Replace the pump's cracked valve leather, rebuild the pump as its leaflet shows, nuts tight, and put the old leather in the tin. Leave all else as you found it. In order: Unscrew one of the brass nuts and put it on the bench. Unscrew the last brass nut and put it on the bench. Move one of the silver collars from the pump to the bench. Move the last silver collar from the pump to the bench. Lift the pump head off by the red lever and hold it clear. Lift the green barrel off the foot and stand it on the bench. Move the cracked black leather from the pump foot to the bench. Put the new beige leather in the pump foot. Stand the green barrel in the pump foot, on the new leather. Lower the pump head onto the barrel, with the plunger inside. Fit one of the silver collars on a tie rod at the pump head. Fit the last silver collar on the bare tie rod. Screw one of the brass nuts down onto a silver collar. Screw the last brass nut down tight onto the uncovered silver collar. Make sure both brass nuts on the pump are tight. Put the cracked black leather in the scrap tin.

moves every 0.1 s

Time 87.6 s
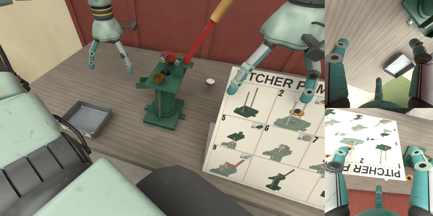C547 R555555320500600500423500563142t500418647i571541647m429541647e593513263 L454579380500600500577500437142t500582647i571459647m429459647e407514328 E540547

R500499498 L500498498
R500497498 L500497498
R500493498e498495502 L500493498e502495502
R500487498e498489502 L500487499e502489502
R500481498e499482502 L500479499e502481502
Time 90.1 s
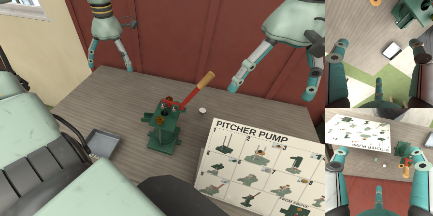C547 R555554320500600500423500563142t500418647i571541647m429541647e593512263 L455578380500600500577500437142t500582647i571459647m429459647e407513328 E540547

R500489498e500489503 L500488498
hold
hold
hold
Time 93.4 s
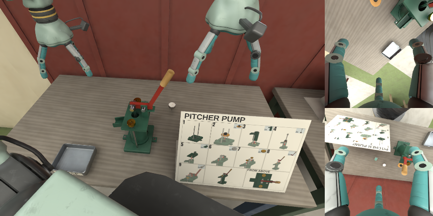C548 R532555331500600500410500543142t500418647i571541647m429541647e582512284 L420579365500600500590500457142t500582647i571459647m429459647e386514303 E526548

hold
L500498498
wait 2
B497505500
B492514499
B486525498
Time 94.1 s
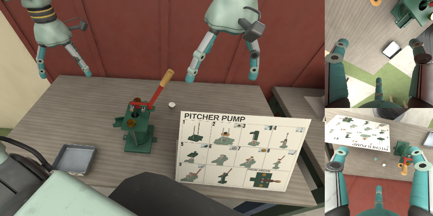C548 R531555331500600500410500543142t500418647i571541647m429541647e580512284 L419579365499600500590500457142t500582647i571459647m429459647e384514303 E526548

B480535498
B475544498
B471551498
B469556497
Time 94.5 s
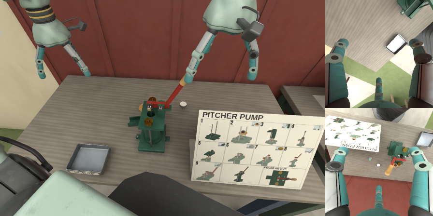C548 R530555331500600500410500543142t500418647i571541647m429541647e581512285 L419579365500600500590500457142t500582647i571459647m429459647e384514302 E526548

B468558497
B468557496
B470554497
B472549497
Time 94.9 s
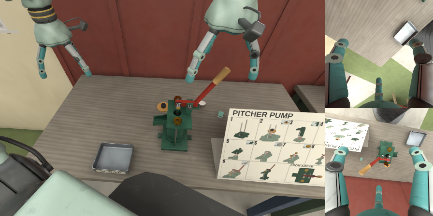C548 R532555331500600500410500543142t500418647i571541647m429541647e583512284 L420579365500600500590500457142t500582647i571459647m429459647e387514303 E526548

B476542498
B481533498
B488523499
B494512500
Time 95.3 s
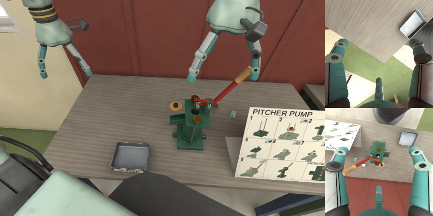C548 R532555331501600500410501543142t500418647i571541647m429541647e584513285 L421579365500600500590500457142t500582647i571459647m429459647e387513303 E526548

hold
hold
hold
hold
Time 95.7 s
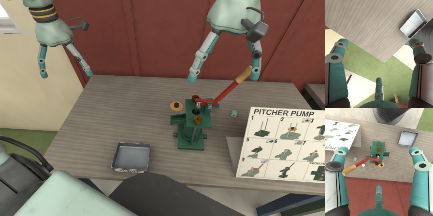C548 R532555331500600500410500543142t500418647i571541647m429541647e582513284 L420579365500600500590500457142t500582647i571459647m429459647e385513303 E526548

hold
hold
hold
hold
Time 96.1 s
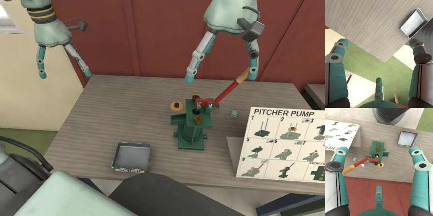C548 R531555331500600500410500543142t500418647i571541647m429541647e583512285 L419579365500600500590500457142t500582647i571459647m429459647e386514303 E526548

hold
hold
hold
hold
